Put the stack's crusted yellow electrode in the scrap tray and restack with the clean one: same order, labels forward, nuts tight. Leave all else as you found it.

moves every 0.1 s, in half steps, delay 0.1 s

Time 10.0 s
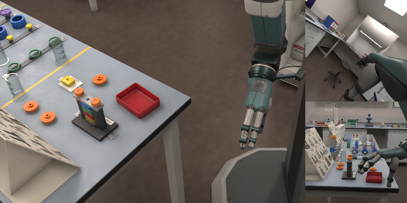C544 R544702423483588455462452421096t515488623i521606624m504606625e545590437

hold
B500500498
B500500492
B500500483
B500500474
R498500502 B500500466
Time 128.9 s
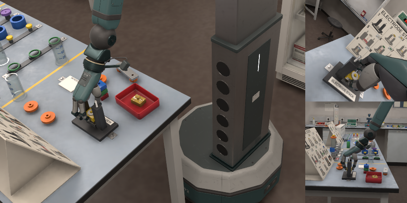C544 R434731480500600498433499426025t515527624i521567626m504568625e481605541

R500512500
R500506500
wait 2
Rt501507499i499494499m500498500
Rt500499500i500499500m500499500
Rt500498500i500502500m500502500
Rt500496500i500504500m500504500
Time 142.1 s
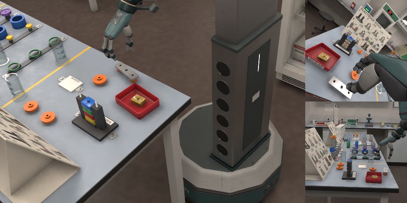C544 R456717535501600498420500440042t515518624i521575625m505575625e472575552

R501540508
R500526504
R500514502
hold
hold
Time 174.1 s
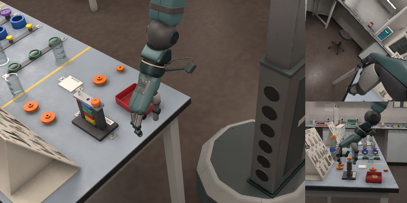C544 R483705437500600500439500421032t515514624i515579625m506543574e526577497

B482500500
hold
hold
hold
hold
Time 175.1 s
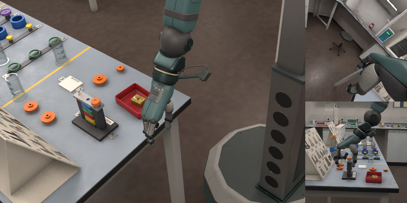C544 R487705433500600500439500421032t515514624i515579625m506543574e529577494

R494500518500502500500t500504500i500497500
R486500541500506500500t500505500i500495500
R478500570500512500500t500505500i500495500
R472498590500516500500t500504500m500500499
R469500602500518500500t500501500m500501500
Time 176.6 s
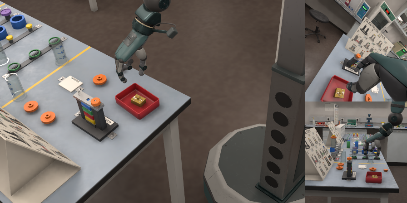C544 R466707498500600500411500455024t515520624i515574625m506543575e507569525

R464516609500524500500
R464520607502524500500
R464522605502524500500
R466530605500524500500
R469538602500522500500
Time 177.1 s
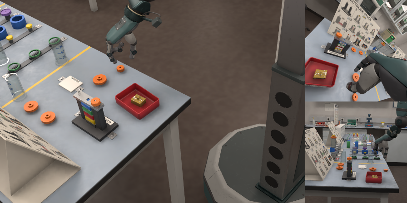C544 R457712525500600500403500476024t515520624i515574625m506543575e499574542

R472548590502518500500
R477556574502516502500
R486554547500510502500
R494546524
R499532508
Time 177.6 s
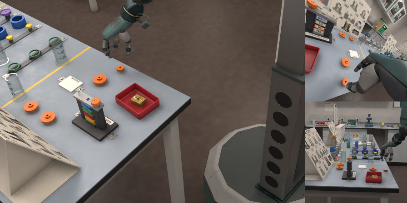C544 R451724543500600500401500489024t515520624i515574625m506543575e496585552

R500520504500500500500
R500508502
hold
hold
hold
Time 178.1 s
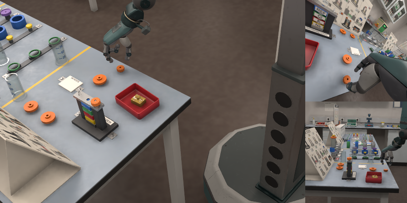C544 R451729544500600500401500490024t515520624i515574625m506543575e496590552

hold
R500516500
R498534500
R498540500
R500538502
R502528502
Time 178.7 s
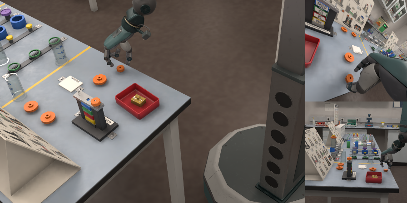C544 R450736544500600500401500490024t515520624i515574625m506543575e496598552

R502516500
R500506500
hold
hold
Rt500505500i500495500
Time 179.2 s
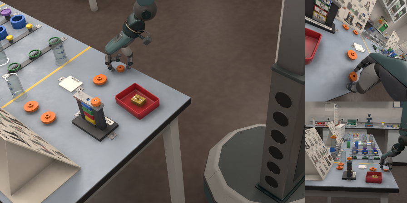C544 R451739544500600500401500490024t515520624i515574625m506543575e496600552

hold
Ri500495500
Rt500504500i500495500
Ri500495500
Rt500504500i500495500
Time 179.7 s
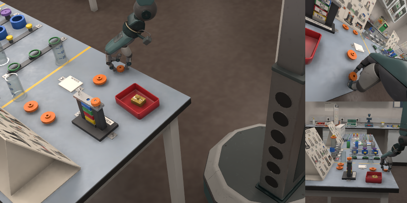C544 R451739544500600500401500490014t515526624i515567625m506543575e496600552

Rt500504500i500495500
Rt500501500i500498500
Rt500505498i501494498m500500498
Rt500509498i501491497m500500497
Rt500510497i501490497m500500497
Rt501511497m500500497
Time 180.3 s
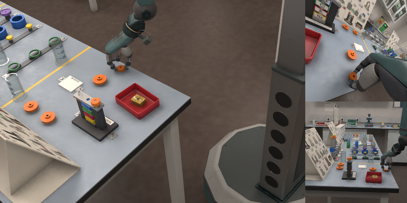C544 R451739544500600500401500490012t515527624i515564625m506544572e496600552

Rm500500497
Rm500500497
Rt501510498m500500497
R500496500
R500480500i502490497m500500497
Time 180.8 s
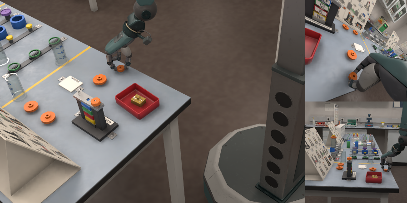C544 R451739544500600500401500490011t515528624i515564625m506544568e496600552

R500460498
R497430490500498500500m500500497
R490410477500496500500
R482408456500492500500
R474416435500488500500m500501498
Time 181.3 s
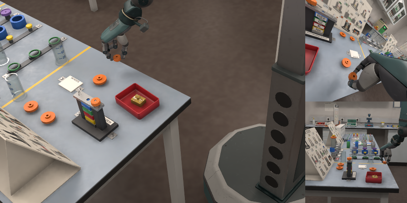C544 R448721539499600500401499487011t515527624i516564625m507544564e496582549

R467432419500484498500
R464448408500482498500
R461462402500482500500
R459470398500484500500
R459480396500484500500
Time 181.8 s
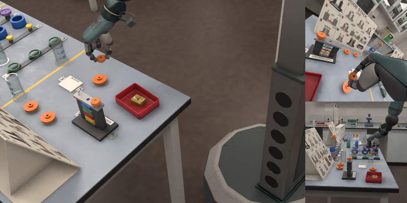C544 R439707516500600500404500472012t515527624i516564625m507545562e500575537

R459486394500484500500
R461490398500486500500
R464494406500488500500
R472496427498490502500
R481500448498494502500
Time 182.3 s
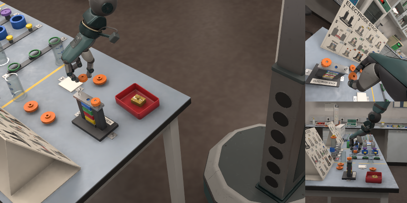C544 R429705491501600501408501460012t515527624i516564625m507545562e503582527

R489500467500496502500
R494498481
R499500492
hold
R500500500500500500500
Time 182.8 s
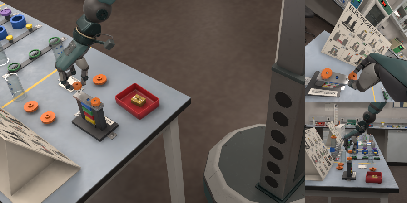C544 R427705486500600500409500458012t515527624i516564625m507545562e503585525

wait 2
R502510500
R502520500
R502522500
R500518500
R500514500
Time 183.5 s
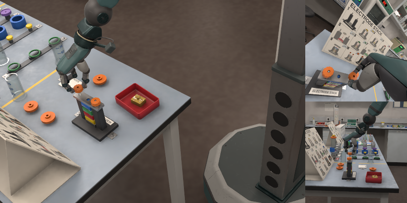C544 R427709486500600500409500458012t515527624i516564625m507545562e503589525

R500510500t502511498i501491498
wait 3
Rt502508498i501493498
Rt500503499i500498499
Rt500499500i500501500
Rt500497500i500503500
Rt500495500i500505500
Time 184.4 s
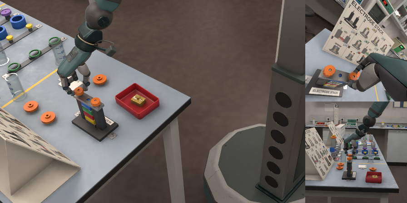C544 R427711486500600500409500458014t515526625i515565625m507545562e503591525

Rt500490500i500510500m500499505
Rt500493500m500499506
Rt500497500i500505500m500501507
Rm500500506
Rm500500505
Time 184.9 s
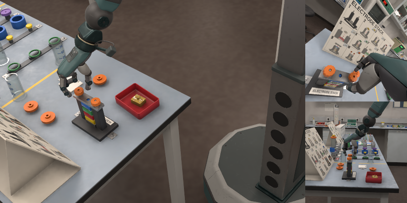C544 R427711486500600500409500458027t515518624i515575625m507544569e503591525

R502500502t500496500i500504500
R512502505m500500502
R521504508t500497500
R529502513
R529500517
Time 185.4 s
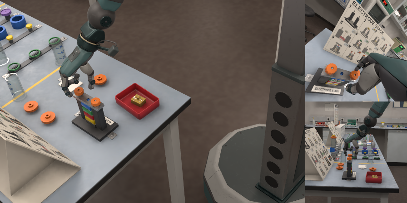C544 R430711487500600500409500458032t515515625i515579625m507544574e503588525

R518500528500502500500
R511502537502502500500i500494500
R511500537502502500500i500489500
R516500526i500487500
R520500504i500491500
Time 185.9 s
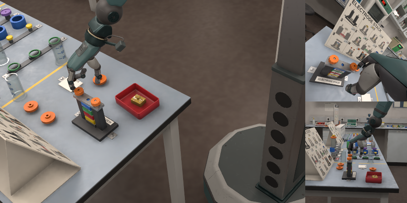C544 R433711495499600501409500459033t515514625i515580625m507544574e502584528

R519500486500498498500i500499500
R515500471498498498500i500503500
R512500459496498500500i501505500
R502500452498496500500i501509501
R490502451498496498500i501513501
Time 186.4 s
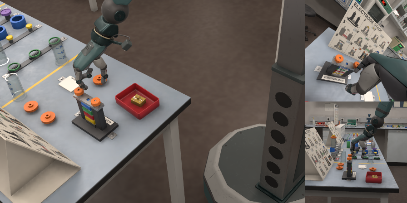C544 R438711490500600499409499459027t515514625i515569624m507544574e504584524

R481504470i501515501
R480504496500500500500i500508500
R484498519i499499500
R487496531502502502500i499496500
R490500539504502500500i499495500
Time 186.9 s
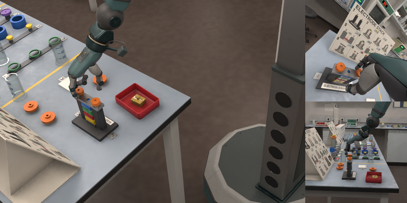C544 R434711487500600499409500458035t515514625i516585626m507544574e503586524

R494500548504504500500i498492500
R506500547i498488500
R517500534i499486499
R520500506500500500500i500490499
R518500484i501500500
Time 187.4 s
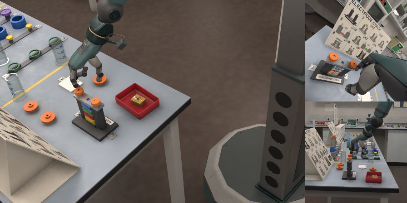C544 R435711495499600501409500460031t515514625i514576625m507544574e502584528

R515500469498498500500i501504501
R512500459496496500500i501507501
R505500450498496498500i501510501
R492502451498496498500i501514501
R481504470i500515501
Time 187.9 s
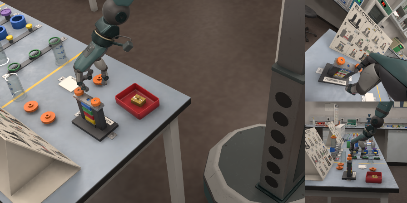C544 R438711487500600499409500458029t515514625i516572625m507544574e504585523

R480502496500500500500i500507500
R484498519502502500500i500498500
R487498531
R490500539504502502500i499495500
R496500548i498492500
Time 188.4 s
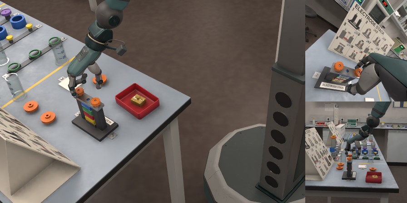C544 R433711488500600500409500458036t515514624i517587626m507544574e503586525

R506500547502504500500i498488499
R517500534i499486499
R522500506500500500500i500490499
R520500484i500501500
R513500469498498498500
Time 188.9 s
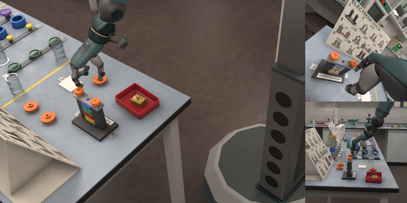C544 R436711494499600501409500459030t515514625i514574625m507544574e503583527

R510500461496498498500i501507501
R502502452i501510502
R492504451498496500500i501513502
R483504470i500516501
R480502496500500498500i500509500
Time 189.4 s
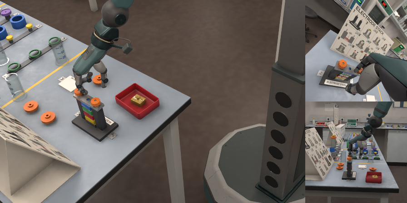C544 R437711485500600499410499457032t515514625i516579626m507544574e504586523

R482498518502502500500i499499500
R485496531i499496500
R490500539504502502500i499494500
R496502548i498491499
R508500543502502500500i499488499
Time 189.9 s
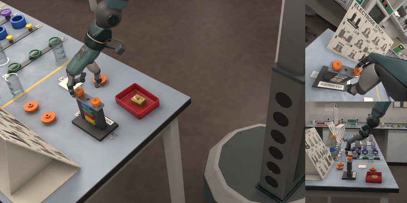C544 R432711490499600501409500458037t515514624i515588626m507544574e503586527

R517498532i500487499
R520498506i501492499
R520502484498500498500i501500500
R515500469498498498500i500504501
R512500461496498500500i501507501
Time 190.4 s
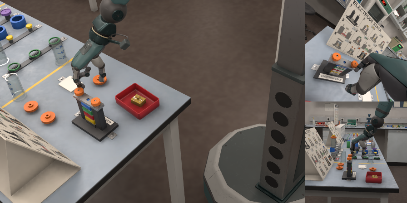C544 R436711494500600500409500459029t515514625i514572624m507544574e503583526

R502502452498496500500i501510502
R492502451498496498500i501513502
R483504470i500515501
R480502496500500500500i500507500
R482498518i499499500
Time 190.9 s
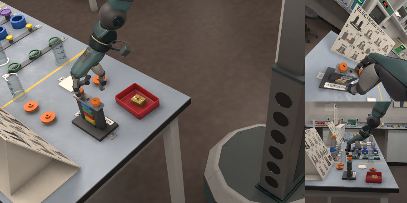C544 R436712485501600499410500457034t515514625i516583626m507544574e504586523

R485496529502502502500i499496500
R492500521502502500500i499495499
Ri499492499
R501500512i499490499
Ri499489499
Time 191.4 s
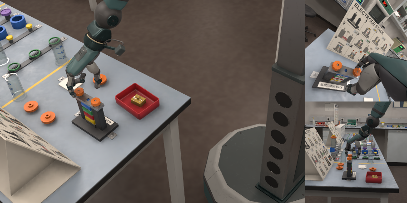C544 R433711488500600500409500458036t515514625i516586625m507544574e503586525

Ri499487499
R503500516i499486499
R503500534502502500500i499485499
R508500543502502500500i500483499
R517500536502502500500i501483499
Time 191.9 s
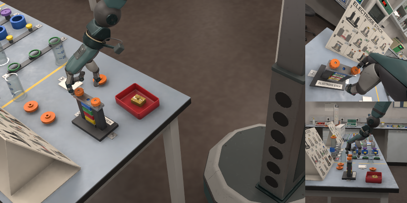C544 R432711492499600501409500459034t515514625i513582625m507544574e502585527

R519500514
R519500494500500500500i500504501
R516500477498498498500i500509501
R513498465496498498500
R508498457i501509501
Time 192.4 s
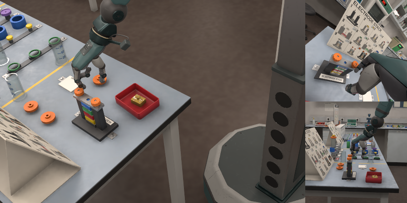C544 R437711493500600500409500459028t515514625i514571624m507544574e503583526

R496502451498496500500i501512501
R485504463i501514502
R479504484i500514501
R483500507500502500500i499503500
R486496525i499497500
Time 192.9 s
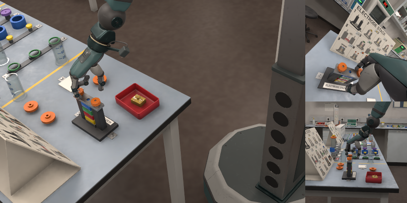C544 R435712485501600499410500457035t515514625i516584626m507544574e504586524

R489498535502502502500
R492500545504502502500i498493500
R500502548i498490499
R510500543502504498500i498486499
R518500522i500487499
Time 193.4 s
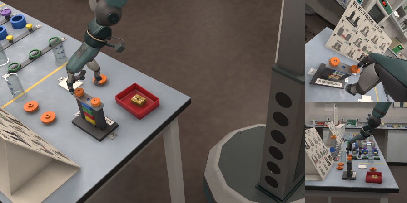C544 R433712494499600501409500459034t515514625i514583625m507544574e502585528

R521498494500500500500i500496500
R518502476498498500500i501502501
R513500465498498500500i501504501
R508500457496496498500i501508501
R499502450i501511501
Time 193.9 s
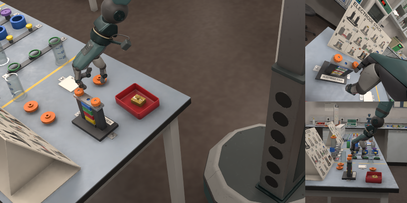C544 R437711492500600499409500459028t515514625i514570625m507544574e503584525

R488504457i501514501
R480504480i500515500
R481500508i500504500
R484496527502502502500i499498500
R484498523i499495500
